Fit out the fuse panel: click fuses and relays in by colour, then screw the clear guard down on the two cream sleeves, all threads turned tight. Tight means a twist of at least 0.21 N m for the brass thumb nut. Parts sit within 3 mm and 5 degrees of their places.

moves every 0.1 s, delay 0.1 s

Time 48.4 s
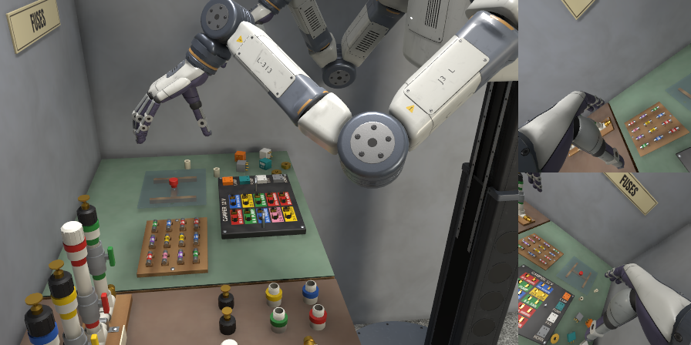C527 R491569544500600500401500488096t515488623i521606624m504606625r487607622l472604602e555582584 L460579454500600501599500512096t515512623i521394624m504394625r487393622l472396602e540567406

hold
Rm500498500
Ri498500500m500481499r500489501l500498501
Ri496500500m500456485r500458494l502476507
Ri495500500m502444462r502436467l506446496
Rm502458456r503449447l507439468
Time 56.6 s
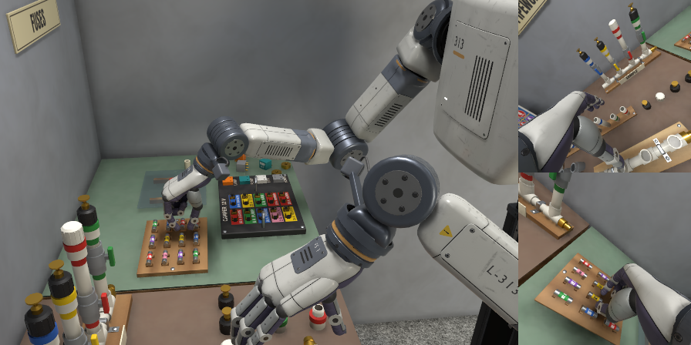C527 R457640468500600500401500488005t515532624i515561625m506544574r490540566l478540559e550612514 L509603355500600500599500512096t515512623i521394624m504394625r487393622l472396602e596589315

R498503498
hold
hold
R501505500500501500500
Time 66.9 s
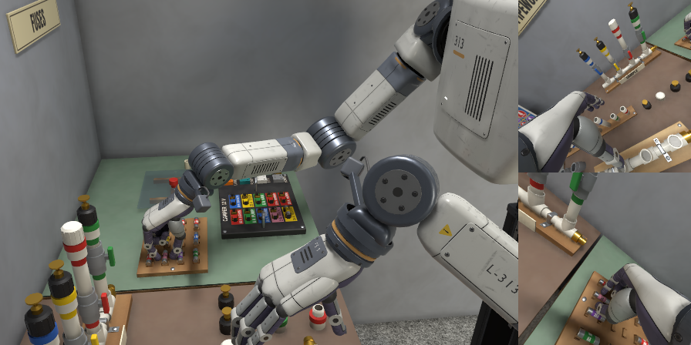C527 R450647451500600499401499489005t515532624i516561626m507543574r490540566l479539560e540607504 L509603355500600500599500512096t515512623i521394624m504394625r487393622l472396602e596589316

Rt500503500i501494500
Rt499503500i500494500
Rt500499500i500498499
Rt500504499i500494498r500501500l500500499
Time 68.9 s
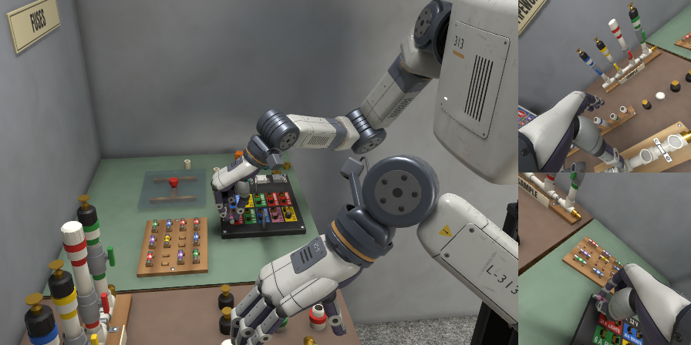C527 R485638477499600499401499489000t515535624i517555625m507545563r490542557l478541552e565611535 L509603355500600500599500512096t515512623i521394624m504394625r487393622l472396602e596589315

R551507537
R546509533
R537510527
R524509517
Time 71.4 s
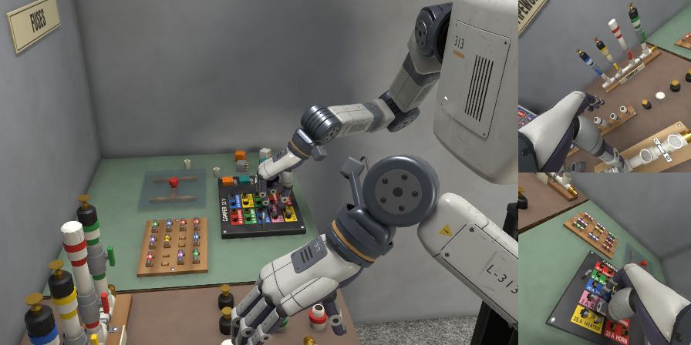C527 R508641494500600500400500495001t516534625i516558626m506543573r490540565l479539559e591604554 L509603355500600500599500512096t515512623i521394624m504394625r487393622l472396602e596589316

Rt500506500i501494500
Rt500505500i501495499
Rt501503499i501495499
R500504500t501507497i501492497m500500499r500500498l500500498
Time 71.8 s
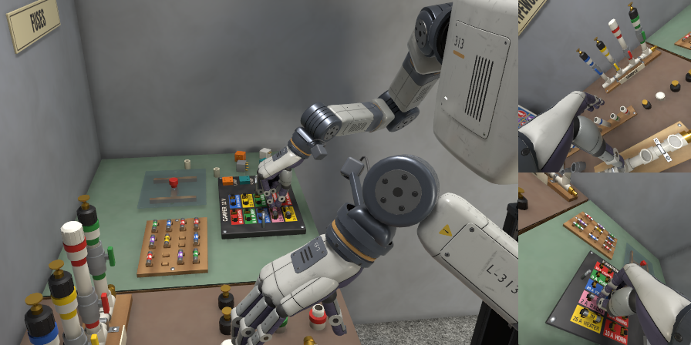C527 R508641494501600500400501495000t515540625i517552626m506543574r490540566l479539560e591603554 L509603355500600500599500512096t515512623i521394624m504394625r487393622l472396602e596589316

R500509500t501505498i501494498m501500497r500500497
R501513500t500505499r500500497l501500497
R501513500t500505499i500499500m500500498r500501499l500501499
R502516500t501512497i501493497m500500499r500501499l500501499
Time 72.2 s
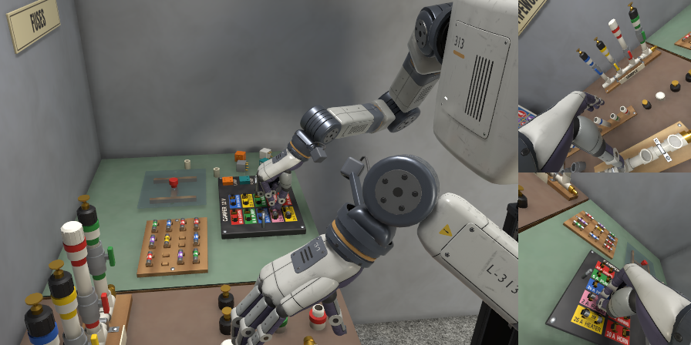C527 R508642494500600500400500495000t515538625i517549625m507543571r490540564l479539558e591604554 L509603355500600500599500512096t515512623i521394624m504394625r487393622l472396602e596589316

R502519499m500500498r500501498l500501498
Rm500500497
R502517500r500501498
Rl500500499
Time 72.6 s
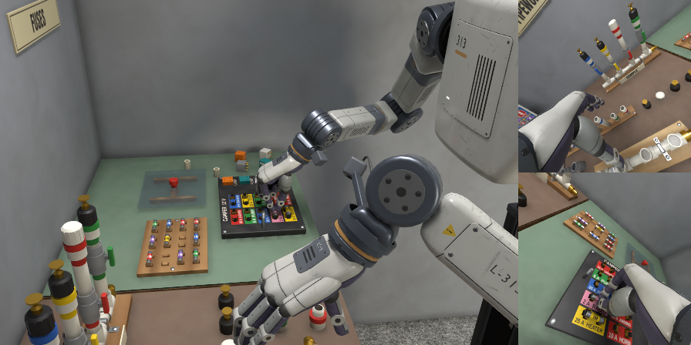C527 R507644494498600500400498495000t514538625i517549625m506543569r490541562l479540556e592604553 L510602355500600500599500512096t515512623i521394624m504394625r487393622l472396602e596589316

Rr499500499
hold
R502509500500500498500t501506499i501496499e500499502
R500496500500500499500t501500500i500499500r501500500
R492488496500499500500t500497500i500502500
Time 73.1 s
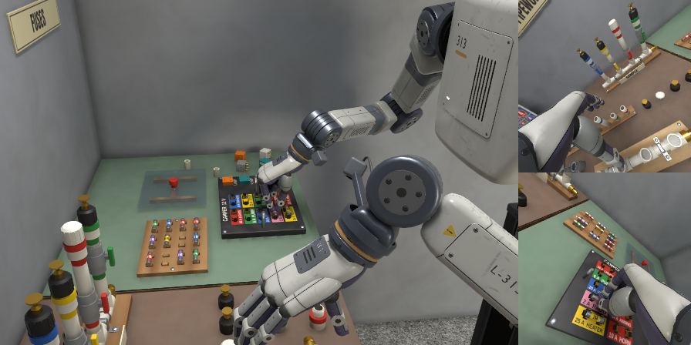C527 R508644494499600500400499495000t514538625i517550625m506543568r490541560l478540555e592604553 L510603355500600500599500512096t515512623i521394624m504394625r487393622l472396602e596589316

R480485489t500495500i499504500
R466487480500498500500t500491499i498512500m500500503r500500502l500500502
R455493472t501493499i498512500m500500504r499500503l500499503
R447496468500498499500t501496499m500500502l500499504
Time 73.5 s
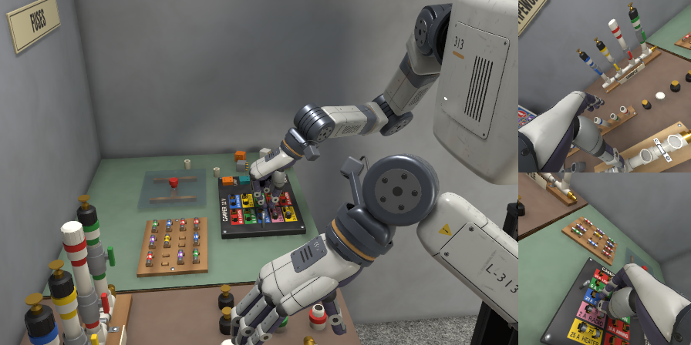C527 R501639490499600500400499494000t514533625i516554625m506543568r491541561l478540555e584606550 L509602355500600500599500512096t515512623i521394624m504394625r487393622l472396602e596589315

R444499467500498499500i499505501m500500502r500500502
R444500468500497500500t501501500m500500502r500500502
R445503468l501500501
R451506471500498500500m500500502
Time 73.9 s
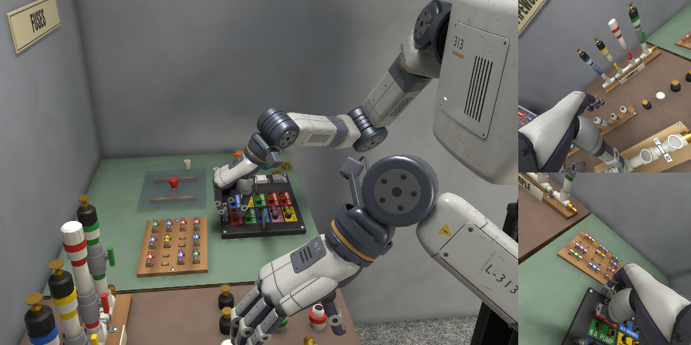C527 R481639478501600500400501491009t515529624i515563626m506543572r490541564l478539559e565611535 L509603355500600500599500512096t515512623i521394624m504394625r487393622l472396602e596589315

R459509476r500499501
R472508484500499500500
hold
R497501498
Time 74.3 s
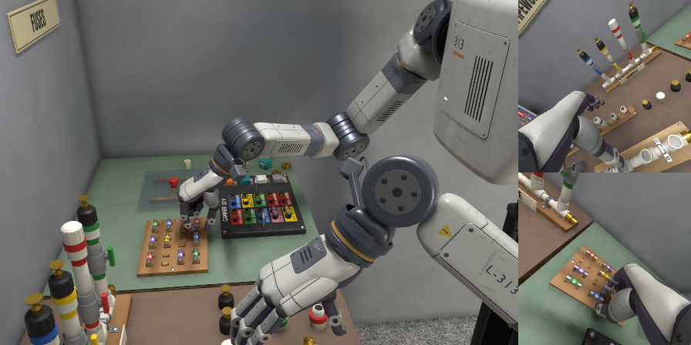C527 R465641468501600500401501489008t515530625i515564626m506543574r490540566l479539559e552610523 L509603355500600500599500512096t515512623i521394624m504394625r487393622l472396602e596589315

R500500501500500501500
hold
R500501501
R500505501500500501500
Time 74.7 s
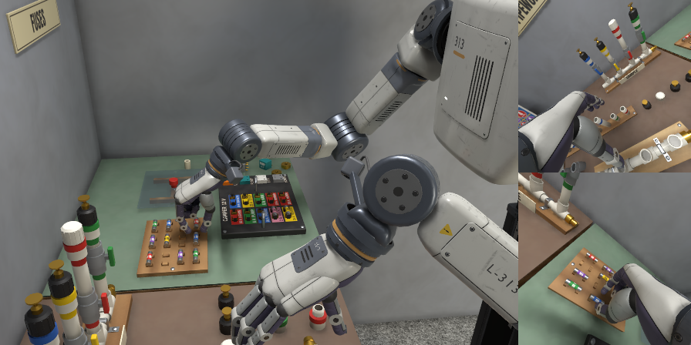C527 R464641468501600500401501489008t515530625i515564626m506543574r490540566l479539559e551610522 L509603355500600500599500512096t515512623i521394624m504394625r487393622l472396602e596589316

R500509501
R500513501
R500513500
R500510500
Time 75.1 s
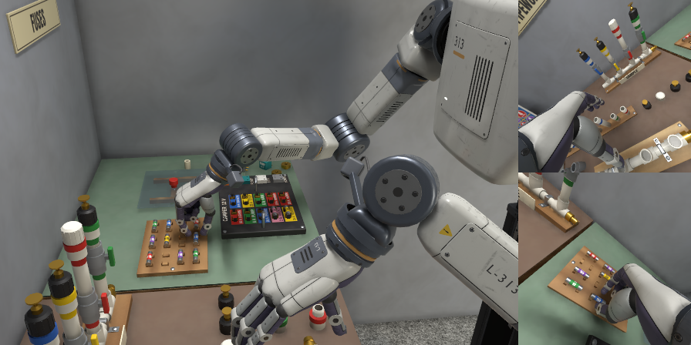C527 R464644468500600500401500489008t515530625i515564626m506543574r490540566l479539559e552611522 L509603355500600500599500512096t515512623i521394624m504394625r487393622l472396602e596589315

R500505500
R500502500
hold
Rt500506500i501493500
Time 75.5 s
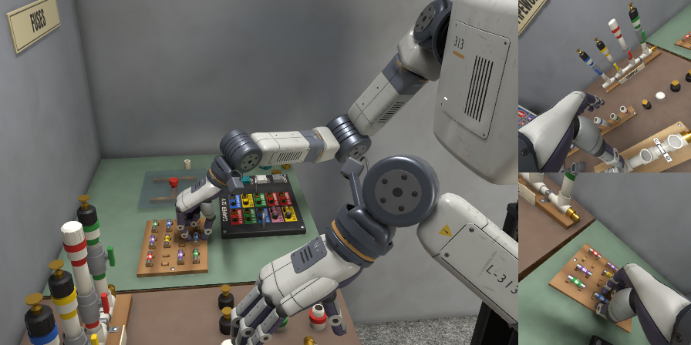C527 R464647468500600500401500489008t515530625i515564626m506543574r490540566l479539559e553612522 L509603355500600500599500512096t515512623i521394624m504394625r487393622l472396602e596589315

hold
Ri501493500
Rt500505500i501493500
Rt500503499i501495498
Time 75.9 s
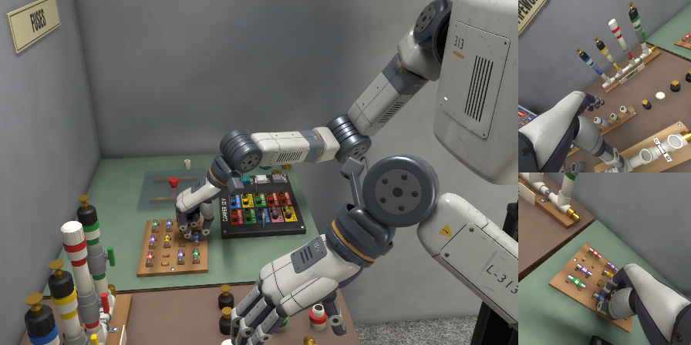C527 R464647468500600500401500489001t515535625i516558626m506543574r490540566l479539559e553612522 L509603355500600500599500512096t515512623i521394624m504394625r487393622l472396602e596589315

Rt500507497i501491496m500500498r500500499l500500499
Rt501512496i502488495m500500497r500500497l500500497
Rt501513496m500500497l501500497
R500499500m500500497r500500497
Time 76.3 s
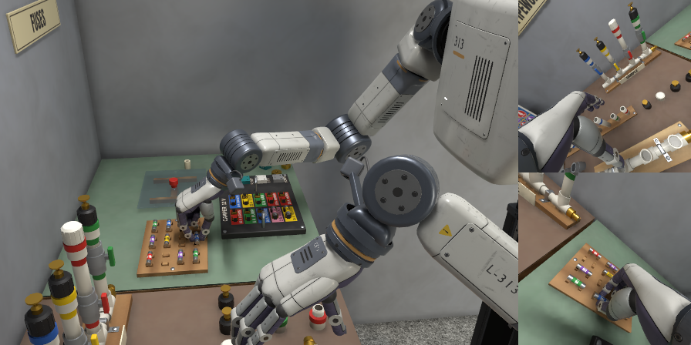C527 R464647468500600500401500489000t515535624i516556625m506543572r490540564l479539558e553612522 L509603355500600500599500512096t515512623i521394624m504394625r487393622l472396602e596589315

R500494500m500500497r500500497l501501497
R502488501t502511496m500500497
R509483507m500500497r500500497
R519482514m500500497r500501497l500500498e511497520
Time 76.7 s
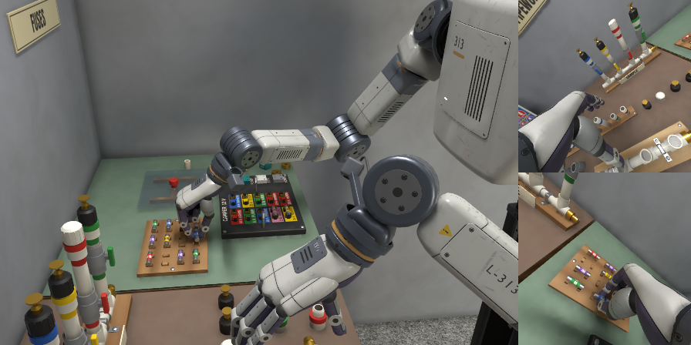C527 R464644468500600500401500489000t515536624i516556626m507544568r490540561l479540554e553611522 L509603355500600500599500512096t515512623i521394624m504394625r487393622l472396602e596589315

R532484522e522498531
R542487527m500500497r500501498l500500498e531497537
R547493531
R549497533m500501498r499501498l500501499
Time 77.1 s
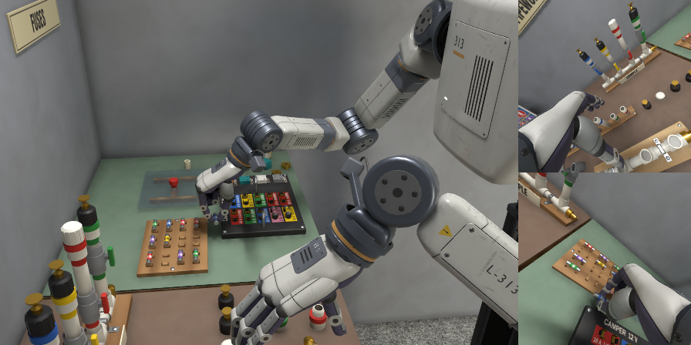C527 R477638477499600500401499489000t515536624i516556626m507544565r490541558l479540552e560610532 L509603355500600500599500512096t515512623i521394624m504394625r487393622l472396602e596589316

R548503532
R546507531
R538511525m500501499r500502499l500501499
R529512520
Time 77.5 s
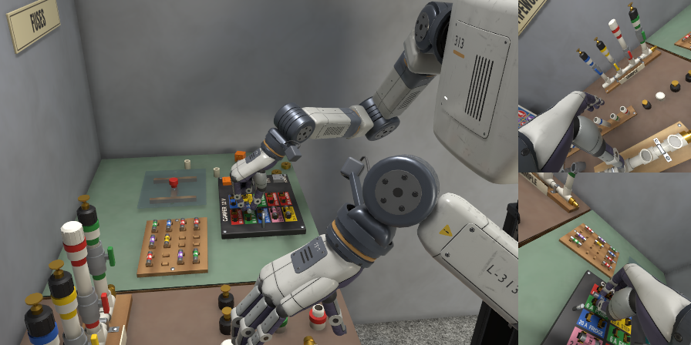C527 R494640489499600500401499489000t515536624i516556626m507545564r490542556l478541551e576607547 L509603355500600500599500512096t515512623i521394624m504394625r487393622l472396602e596589316

R516508511
hold
hold
hold
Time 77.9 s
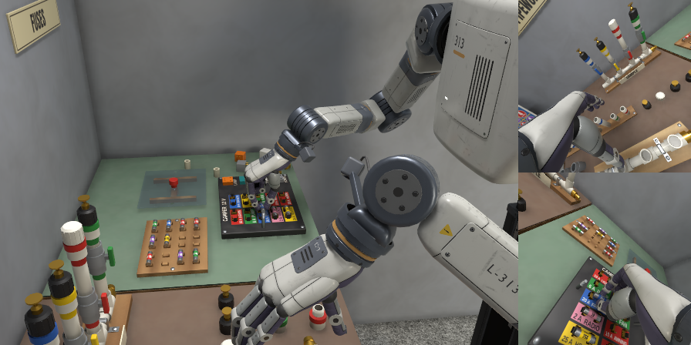C527 R500642493499600500401499489000t515536624i516556626m507545563r490543556l478542551e585604553 L509603355500600500599500512096t515512623i521394624m504394625r487393622l472396602e596589316

hold
R500503499500502500500
R500506499500503500500
R500507499500503500500
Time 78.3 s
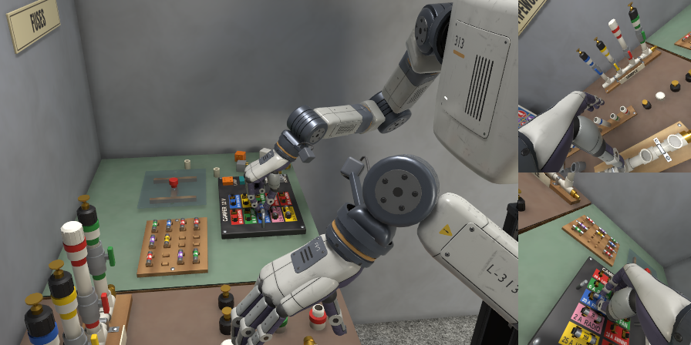C527 R500643493500600500401500490000t515536624i516556626m507545563r490543556l478542551e585604553 L509603355500600500599500512096t515512623i521394624m504394625r487393622l472396602e596589316

R499505500t501508498i501491497
Rt500503499i500497499
Rt500499500i500501500
Rt500497500i500503500
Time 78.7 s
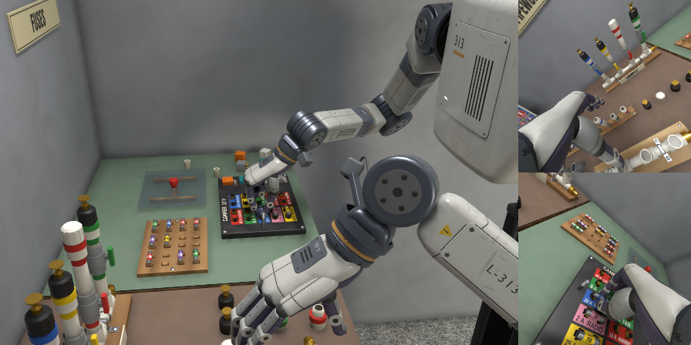C527 R500644493500600500400500492001t515536624i516557626m507545563r490543556l478542551e586605551 L509603355500600500599500512096t515512623i521394624m504394625r487393622l472396602e596589316

Rt500496500i500504500
hold
Rt500499500i499503500m500500502r500499501l500499501
Rm500501504r500499502
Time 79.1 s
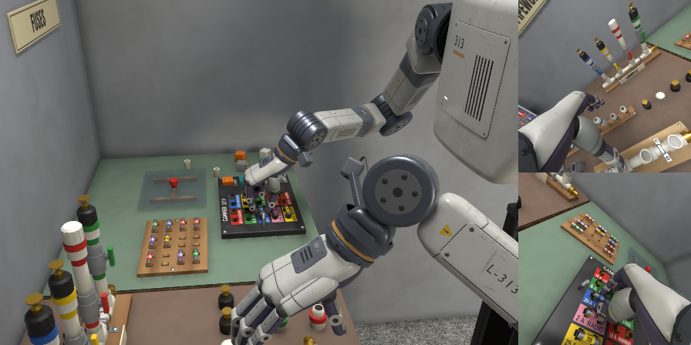C527 R500644493500600500400500492006t515532624i516561626m507545563r490543556l478542551e586605551 L509603355500600500599500512096t515512623i521394624m504394625r487393622l472396602e596589316

R500499500m500499505r500498506l500499504
R500493501m500498507r500499504
R500487501t500504500i501494500m499498508r500498508l501499507
R500488501
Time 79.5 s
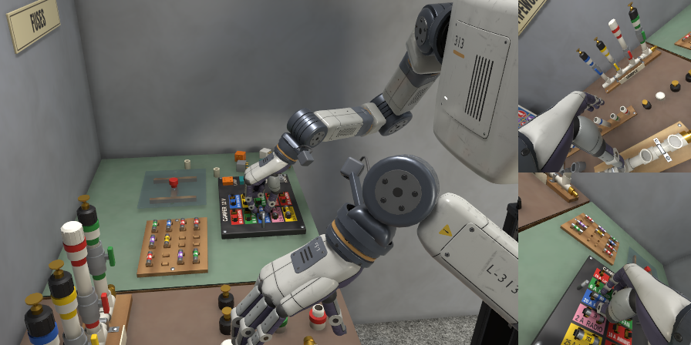C527 R500643493499600500400500492006t515532624i515562626m507544570r490541561l478540554e585605551 L509603355500600500599500512096t515512623i521394624m504394625r487393622l472396602e596589316

Rt500504500i501493499l501499504
Rt500504500i501493499m500500501
Rt500504500
Rt500504500i500496500
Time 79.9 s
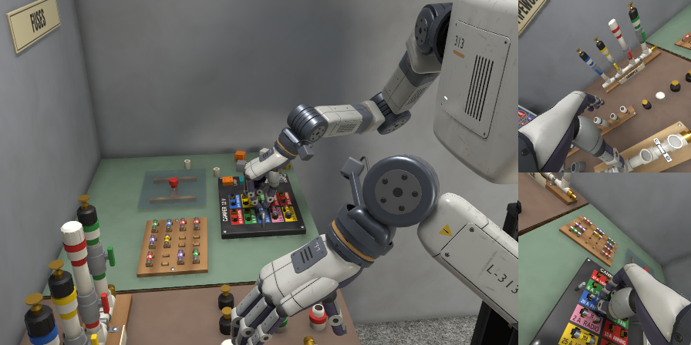C527 R500641493500600500400500492000t515537624i517554625m506543574r490540566l479539559e585605552 L509603355500600500599500512096t515512623i521394624m504394625r487393622l472396602e596589316

R500501500t500504500i500498500
R500505500t500504500
R500509500t500505498i501495498m500500499r500500499
R500512500t500505498i501494498m500500497r500500498l500500498
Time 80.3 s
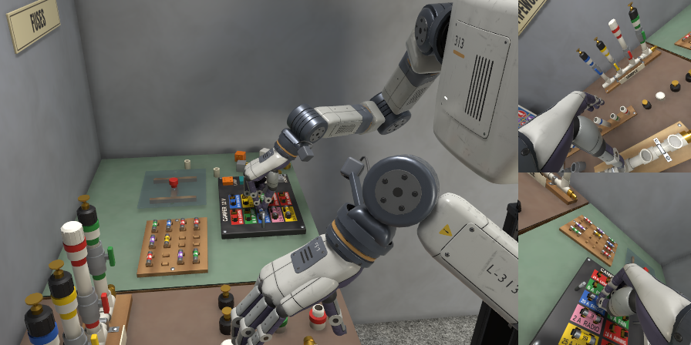C527 R500642493500600500400500492000t515540625i516552626m506543574r490540566l479539559e585605552 L509603355500600500599500512096t515512623i521394624m504394625r487393622l472396602e596589316

R501513500t500506498i501492498r500500497
R501517500499500499500t501508498i501492498m500500497r500500497l500500497
R501519500m500500497r500500497
R502519500i501492497m500500497l501501498
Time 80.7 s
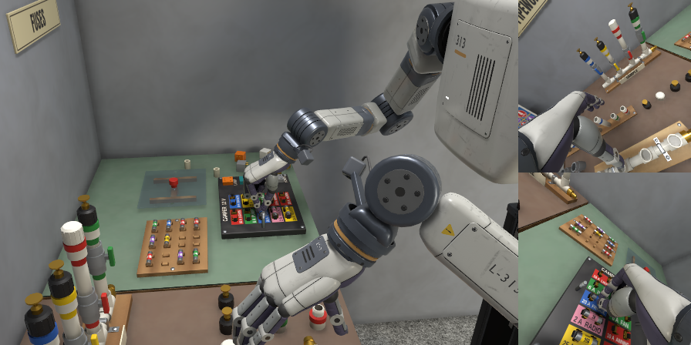C527 R499643493498600500400498492000t514539625i517550625m506543571r490540563l479539557e586605551 L510602355500600500599500512096t515512623i521394624m504394625r487393622l472396602e596589316

Rm500500497r500501498
hold
R502519500l500501499
hold
R502521498
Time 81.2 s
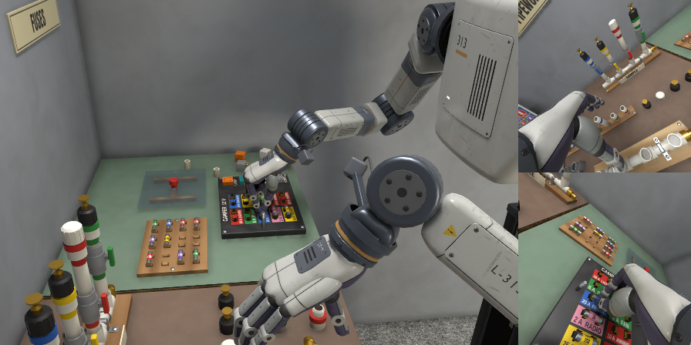C527 R499643493498600499400498492000t514539625i517550625m506544568r490541561l479540555e586605551 L510603355500600500599500512096t515512623i521394624m504394625r487393622l472396602e597589316

R502523495
R502523497
R502522504
R501522507
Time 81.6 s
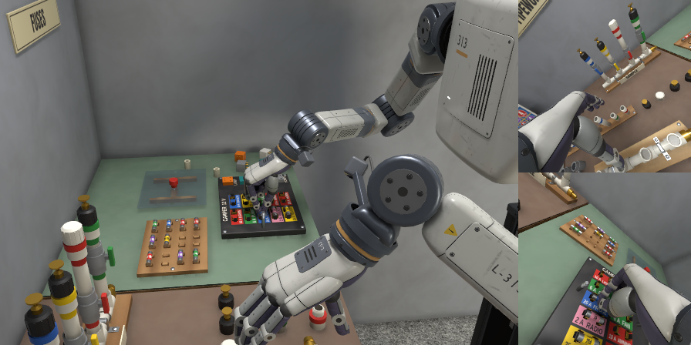C527 R499644493497600500400497492000t513539624i517550625m506544568r490541561l479541555e586606551 L510602355500600500599500512096t515512623i521394624m504394625r487393622l472396602e596589316

R501523506
R502523502
R502523497
R502523496
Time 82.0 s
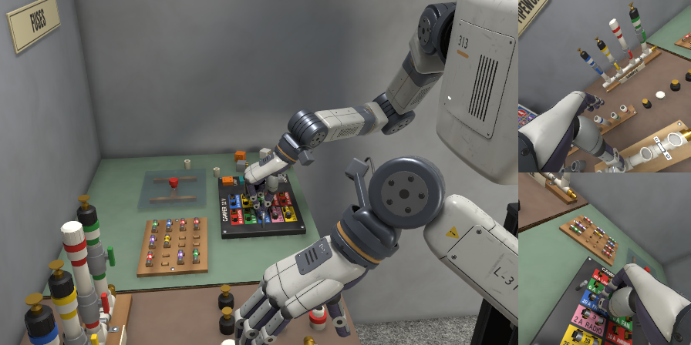C527 R499644493497600499400497492000t514539625i517550625m506544568r490541561l479541555e586605552 L510603354500600500599500512096t515512623i521394624m504394625r487393622l472396602e597589315

R502523499
R502523501
hold
hold
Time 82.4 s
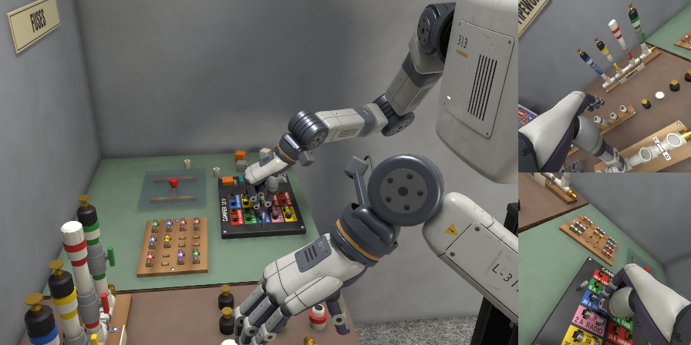C527 R499644493497600499400497492000t513539625i517550625m506544568r490541561l479541555e586606551 L510602355500600500599500512096t515512623i521394624m504394625r487393622l472396602e596589316

hold
R501506500500500499500t502507498i501494498r500501499
R498492498500500500500t500502499i500498499r500500499
R489490487t500498500i500501500r500499500e485505492
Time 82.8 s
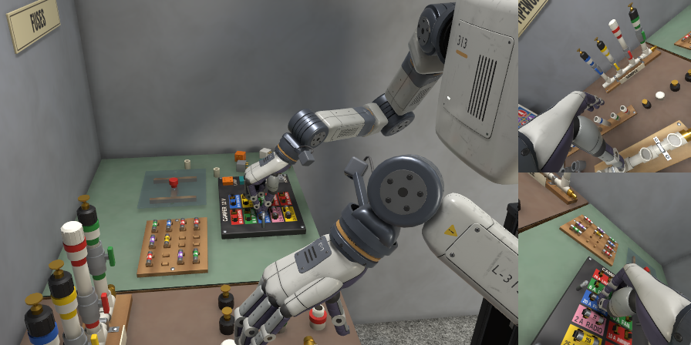C527 R500643493498600500400498492000t513540624i517551626m506544568r490541560l479541555e586606551 L510603355500600500599500512096t515512623i521394624m504394625r487393622l472396602e596589316

R478492475t500495500i499505500m500500501r500499501l500500501
R469497461500499500500t501491500i498512500m500500503r500500502
R462499455500499499500m500500505r500500502l500500502
R457500451500499499500t501495500i499508500m500500505r500500502
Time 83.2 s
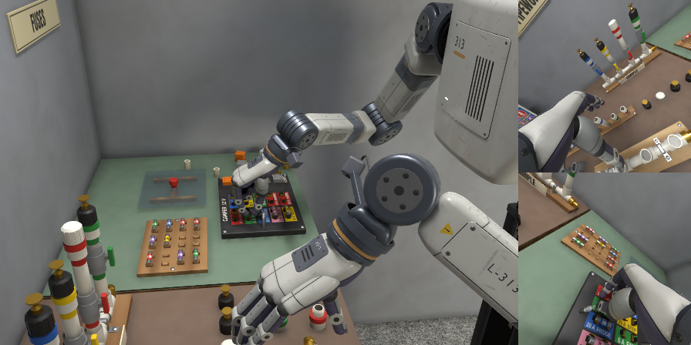C527 R491641483498600499400498491002t514533624i516557625m506544570r490541561l479541555e577610544 L510602355500600500599500512096t515512623i521394624m504394625r487393622l472396602e596589315

R456501450500499499500m500500502r500500502l500500502
R457501450t501500500i500502500m500500502r500500502
R459500451500499500500r500500502
R465500458500499500500r500500502l500499501
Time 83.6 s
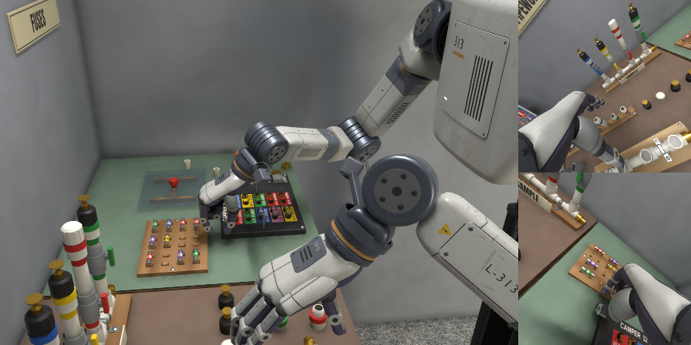C527 R475641464499600499400499490008t514530624i516563625m506544574r490540564l478541557e560614525 L509603355500600500599500512096t515512623i521394624m504394625r487393622l472396602e596589315

R472500467500499500500
R484501482
R494501493500500500500l500499501
hold
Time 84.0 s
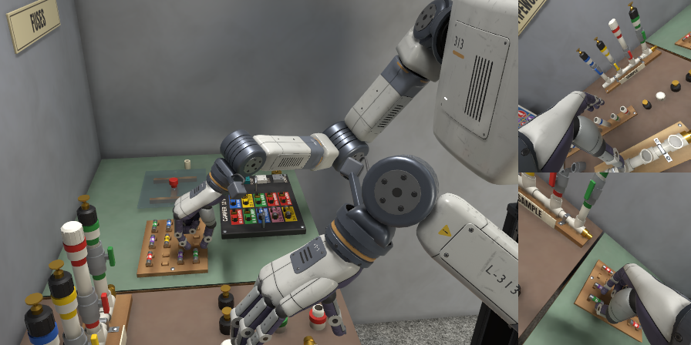C527 R466641452500600500401500489008t515530624i516563625m506544574r490540565l478540558e549612511 L509603355500600500599500512096t515512623i521394624m504394625r487393622l472396602e596589315

hold
R500500500l501500501
R500503500
R500508500
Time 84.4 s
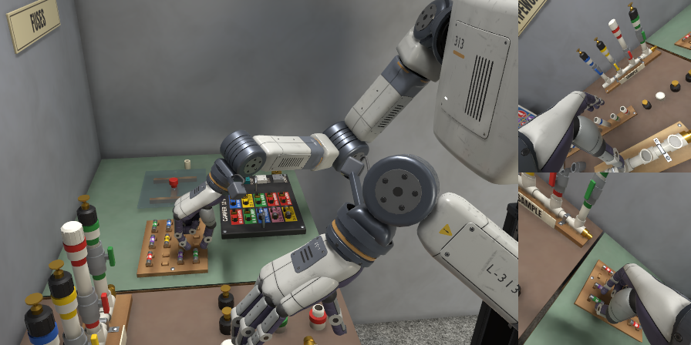C527 R466641452500600500401500489008t515530624i516563625m506544574r490540566l479539559e549612511 L509603355500600500599500512096t515512623i521394624m504394625r487393622l472396602e596589316

R500513501
R500514501
R500511500
R500507499
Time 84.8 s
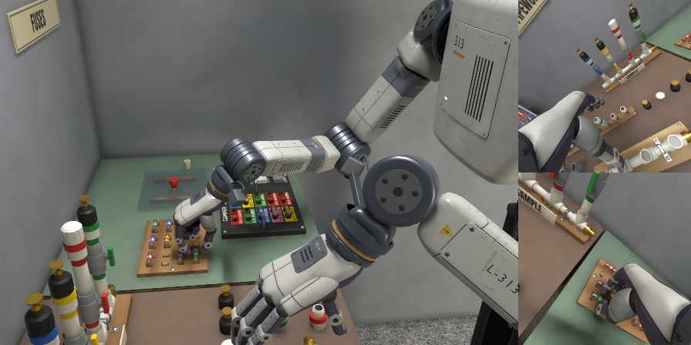C527 R466646453500600500401500489008t515530624i516563625m506544574r490540566l479539560e550613511 L509603355500600500599500512096t515512623i521394624m504394625r487393622l472396602e596589315

R500504500
R500502500
hold
hold
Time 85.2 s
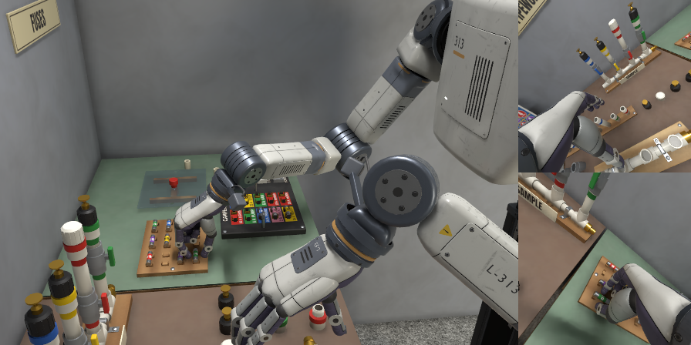C527 R466647452500600500401500489008t515530624i516563625m506544574r490540566l479539560e551613511 L509603355500600500599500512096t515512623i521394624m504394625r487393622l472396602e596589315

Rt500505500i500497500
hold
Rt500505500i500496500
Rt500505500i500496500
Rt500505500i500496500
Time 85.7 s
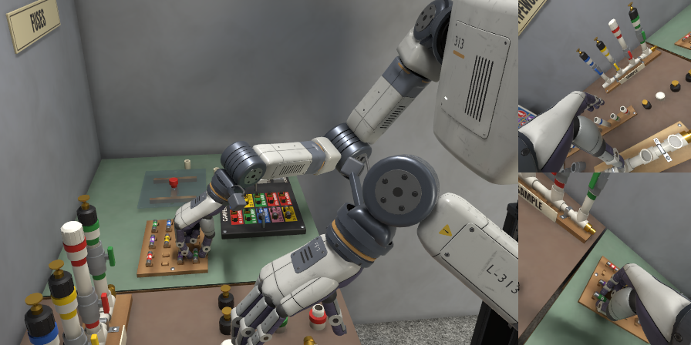C527 R466647452500600500401500489001t515535624i516560625m506544574r490540566l479539560e551613511 L509603355500600500599500512096t515512623i521394624m504394625r487393622l472396602e596589315

Rt500501500i500499500
Rt501504498i501496498m500500499l500500499
Rt501508497i501492497m500500497r500500497l500500498
Rt501512496i502490496l500500497
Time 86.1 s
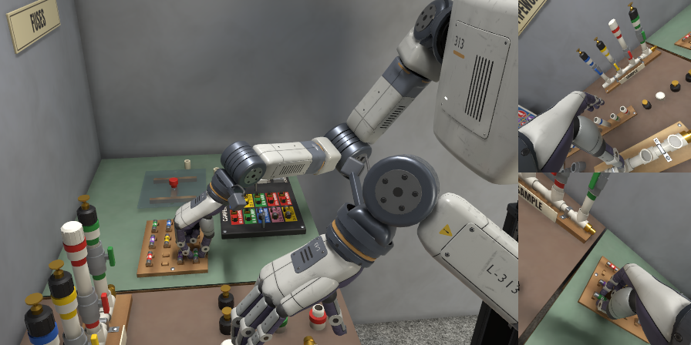C527 R466647452500600500401500489000t515536624i516558625m506544574r491540566l479539559e551613511 L509603355500600500599500512096t515512623i521394624m504394625r487393622l472396602e596589315

Rt501511496m500500497
R500497500m500500497r499500497l501500497
R500491500m500500497
R504485506i501490497m500500497r500500497l501501498
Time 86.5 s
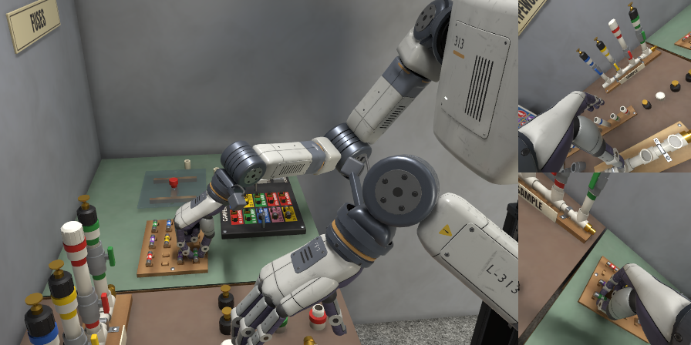C527 R466647452500600500401500489000t515538624i516558625m506544570r490540562l479539556e551613511 L509603355500600500599500512096t515512623i521394624m504394625r487393622l472396602e596589316

R510482516m500500497r500501497l500500498e503497518
R520482529
R527485540m500500497r500501497l500500498
R533490547
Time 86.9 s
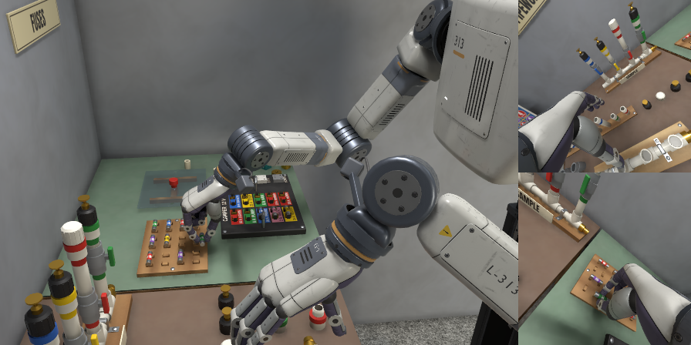C527 R470640459500600500401500489000t515538624i516558625m506544567r490541559l479539554e552612517 L509603355500600500599500512096t515512623i521394624m504394625r487393622l472396602e596589315

R535495551
R536500551m500501497r499501499l500501499
R535505551
R531509546
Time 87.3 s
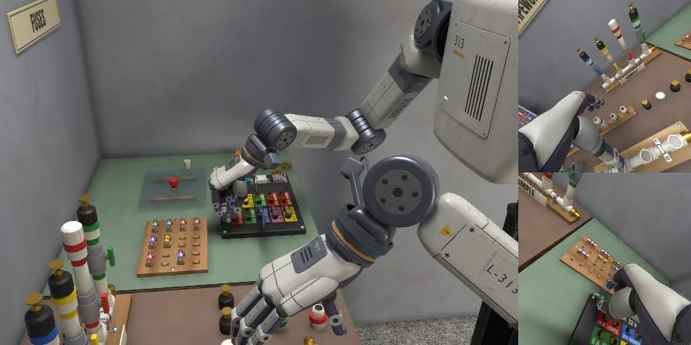C527 R483638479499600500401499489000t515538624i516558625m506545564r490542557l479540552e565612534 L509603355500600500599500512096t515512623i521394624m504394625r487393622l472396602e596589316

R525511537
R517510524r500501499l500501499
R508506512
hold
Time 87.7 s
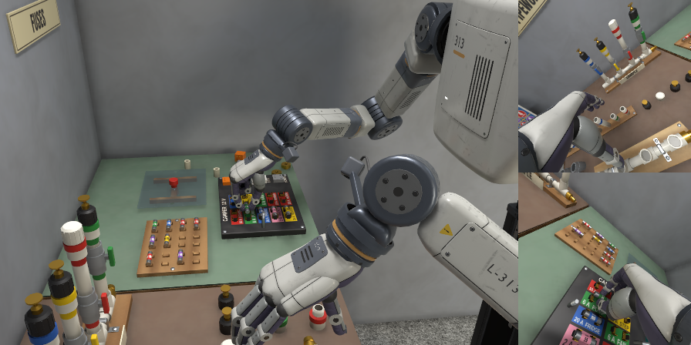C527 R492642492500600500401500489000t515538624i516558625m506545563r490542556l478541551e578607548 L509603355500600500599500512096t515512623i521394624m504394625r487393622l472396602e596589316

hold
hold
R501504500500501500500
R502507500500503500500
